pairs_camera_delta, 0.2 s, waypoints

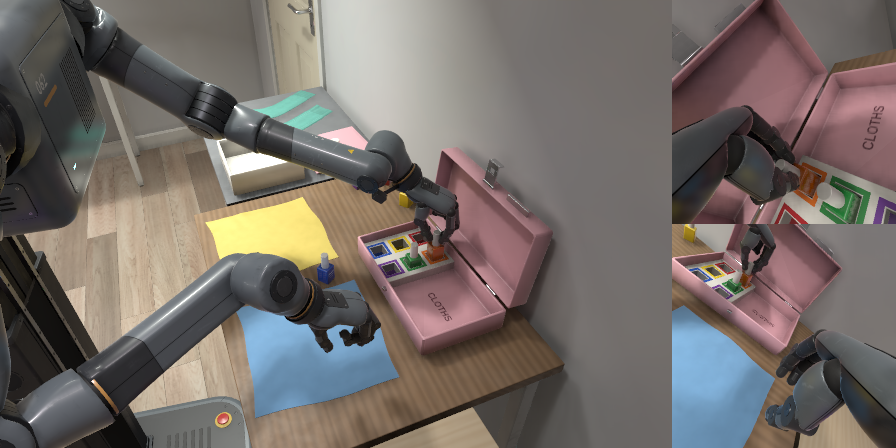R 12 189 827, 6 77 64, 94 -26 24, 37, tips 16 20 124, 26 73 125, 6 73 125, -13 40 66. L 217 25 1070, 14 77 62, -96 -6 29, 8, tips 17 -30 123, 24 -56 124, 6 -54 125, -14 -43 57. Base. Camera 793, -5 -77 -63

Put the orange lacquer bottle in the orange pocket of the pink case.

R: position x=+0 y=-1 z=+0 rotation rx=-0.3 ry=-0.3 rz=+0.0 grip=+1 thumb thumb_x=+0 thumb_y=+0 thumb_z=+0 index index_x=+0 index_y=+0 index_z=+0 middle middle_x=+0 middle_y=+0 middle_z=+0 ring ring_x=+0 ring_y=+0 ring_z=-1 | L: position x=+0 y=+4 z=+3 grip=-8 thumb thumb_x=+0 thumb_y=-7 thumb_z=-2 index index_x=+0 index_y=+2 index_z=-1 middle middle_x=+0 middle_y=+4 middle_z=-2 ring ring_x=+0 ring_y=+0 ring_z=+0 | base forward=+0 left=+0 turn_left=+0.0
